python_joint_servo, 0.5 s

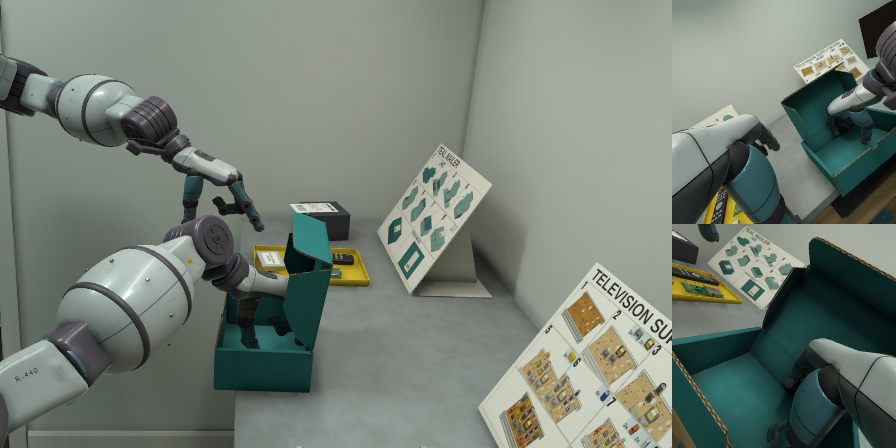R joints 39 26 -46 107 8 -69 43, 682 -33 857, 16 3 -99, 97 16 16, 39, tips 22 17 153, 21 99 155, 9 54 93. L joints 49 65 -53 125 36 -47 46, 609 199 987, 19 -17 -97, -91 34 -24, 85, tips 21 14 152, 22 -129 153, 9 -54 93. Torso joints 543. Base. Camera 453 -1099 1439, 27 91 -31, 96 -26 8
right.servo_j([0.688, 0.460, -0.807, 1.861, 0.140, -1.207, 0.748])
right.gripper.move(0.039)
right.move_thumb(0.022, 0.017, 0.153)
right.move_index(0.021, 0.099, 0.155)
right.move_middle(0.009, 0.054, 0.093)
left.servo_j([0.856, 1.126, -0.929, 2.186, 0.628, -0.819, 0.797])
left.gripper.move(0.085)
left.move_thumb(0.021, 0.014, 0.152)
left.move_index(0.022, -0.129, 0.153)
left.move_middle(0.009, -0.054, 0.093)
torso.move(0.543)
base.move(0.000, 0.000, 0.000)

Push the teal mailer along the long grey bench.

right.move_thumb(0.021, 0.018, 0.153)
left.servo_j([0.855, 1.127, -0.929, 2.186, 0.629, -0.818, 0.797])
left.move_thumb(0.021, 0.014, 0.151)
base.move(0.010, -0.002, 0.000)
